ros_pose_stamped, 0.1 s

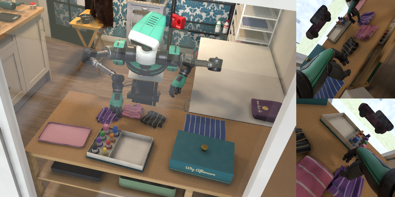R 675 -96 853, -3 3 -100, 100 8 -3, 33, tips 15 23 125, 24 71 126, 6 71 126, -10 40 66, -22 39 60. L 491 228 920, 0 0 -100, -86 51 0, 19, tips 15 -30 124, 23 -63 125, 6 -64 125, -10 -40 66, -21 -39 59. Base. Camera 2040 152 1993, -81 -5 -59, -11 99 7
right_pose: {position: {x: 0.6748, y: -0.0962, z: 0.8525}, orientation: {x: -0.678, y: -0.735, z: -0.001, w: 0.022}}
right_gripper: {position: 0.0331}
right_thumb: {thumb_x: 0.0147, thumb_y: 0.0230, thumb_z: 0.1248}
right_index: {index_x: 0.0242, index_y: 0.0713, index_z: 0.1258}
right_middle: {middle_x: 0.0065, middle_y: 0.0708, middle_z: 0.1256}
right_ring: {ring_x: -0.0098, ring_y: 0.0401, ring_z: 0.0662}
right_little: {little_x: -0.0217, little_y: 0.0390, little_z: 0.0599}
left_pose: {position: {x: 0.4910, y: 0.2275, z: 0.9205}, orientation: {x: 0.493, y: -0.870, z: 0.001, w: 0.003}}
left_gripper: {position: 0.0187}
left_thumb: {thumb_x: 0.0152, thumb_y: -0.0298, thumb_z: 0.1240}
left_index: {index_x: 0.0235, index_y: -0.0634, index_z: 0.1250}
left_middle: {middle_x: 0.0064, middle_y: -0.0636, middle_z: 0.1251}
left_ring: {ring_x: -0.0099, ring_y: -0.0404, ring_z: 0.0661}
left_little: {little_x: -0.0214, little_y: -0.0393, little_z: 0.0592}
base: {forward: 0.0000, left: 0.0000, turn_left: 0.000}

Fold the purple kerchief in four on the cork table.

right_pose: {position: {x: 0.6761, y: -0.0935, z: 0.8510}, orientation: {x: -0.609, y: -0.793, z: -0.002, w: 0.021}}
right_thumb: {thumb_x: 0.0145, thumb_y: 0.0230, thumb_z: 0.1248}
right_index: {index_x: 0.0242, index_y: 0.0713, index_z: 0.1257}
right_middle: {middle_x: 0.0060, middle_y: 0.0711, middle_z: 0.1257}
right_ring: {ring_x: -0.0099, ring_y: 0.0403, ring_z: 0.0656}
right_little: {little_x: -0.0214, little_y: 0.0391, little_z: 0.0592}
left_pose: {position: {x: 0.4911, y: 0.2275, z: 0.9204}, orientation: {x: 0.493, y: -0.870, z: 0.001, w: 0.003}}
left_gripper: {position: 0.0188}
left_thumb: {thumb_x: 0.0149, thumb_y: -0.0295, thumb_z: 0.1242}
left_index: {index_x: 0.0239, index_y: -0.0640, index_z: 0.1252}
left_middle: {middle_x: 0.0062, middle_y: -0.0640, middle_z: 0.1252}
left_ring: {ring_x: -0.0099, ring_y: -0.0404, ring_z: 0.0662}
left_little: {little_x: -0.0209, little_y: -0.0396, little_z: 0.0593}
base: {forward: -0.0001, left: 0.0001, turn_left: 0.000}
